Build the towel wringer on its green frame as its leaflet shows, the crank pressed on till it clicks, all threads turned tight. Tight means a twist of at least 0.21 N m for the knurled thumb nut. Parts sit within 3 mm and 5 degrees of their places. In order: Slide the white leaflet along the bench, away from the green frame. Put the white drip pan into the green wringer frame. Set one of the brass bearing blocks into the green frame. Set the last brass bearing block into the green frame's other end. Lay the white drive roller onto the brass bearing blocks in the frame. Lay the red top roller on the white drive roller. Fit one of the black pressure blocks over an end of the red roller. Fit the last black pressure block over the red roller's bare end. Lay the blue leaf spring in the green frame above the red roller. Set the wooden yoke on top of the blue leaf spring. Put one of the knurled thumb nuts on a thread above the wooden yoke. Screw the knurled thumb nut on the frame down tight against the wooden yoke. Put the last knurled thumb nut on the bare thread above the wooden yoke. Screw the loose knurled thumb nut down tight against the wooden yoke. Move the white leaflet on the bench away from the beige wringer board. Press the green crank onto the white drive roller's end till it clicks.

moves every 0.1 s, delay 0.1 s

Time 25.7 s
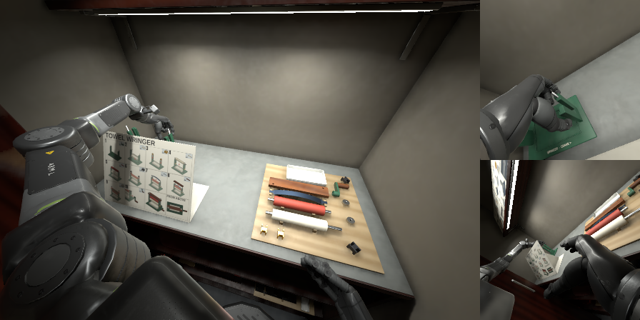C540 R535601269406494532533497594096t515488623i521606624m504606625r487607622l472604602e542625161 L413604421514599496472500404040t515492625i515417625m506456575r490460566l479461560e400553323 E534540

Lt500497500i500505500
Lt500496500i500505500
Li501500500
Lt500496500
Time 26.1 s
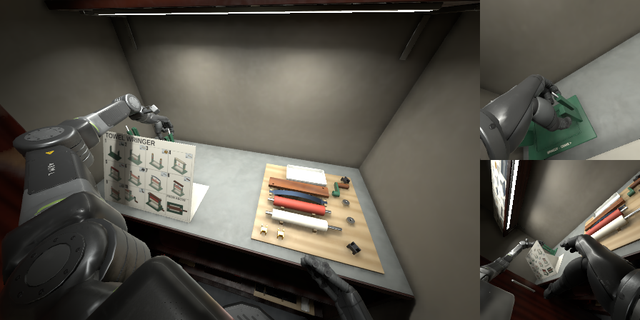C540 R535601269406494532533497594096t515488623i521606624m504606625r487607622l472604602e542625161 L413604421514599496472500404034t515487624i515420625m506456575r490460566l479461560e400553323 E534540

Lt500496500i500499500
Lt500496500
Lt500496500
Lt500496500
Lt500496500
Lt501493499i501508500m500500499
Lt502476494i503525495m500500497r500500498l500499498
Lt504461486i505540487r500500497l501500497
